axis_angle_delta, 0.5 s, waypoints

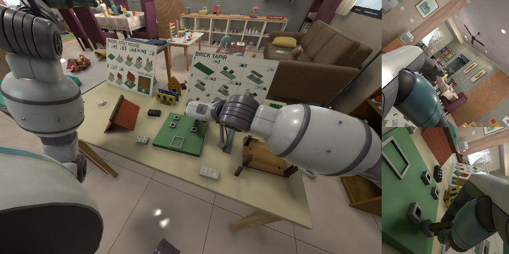R 616 253 65, 57 29 -77, -23 95 19, 1, tips 19 44 153, 24 74 156, 9 56 79. L 506 662 438, 96 27 4, 27 -95 -17, 119, tips 21 13 152, 30 -130 154, 6 -130 154. Base. Head 34 48. Camera 247 44 456, 56 37 -74, 56 -83 0

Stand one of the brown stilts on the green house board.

right position: 0.0 0.0 -0.1; gripper: 1.6; thumb: 0.2 -1.1 -0.1; index: -0.1 0.9 -0.1; middle: 0.0 0.0 0.6
left position: 0.0 0.0 0.0
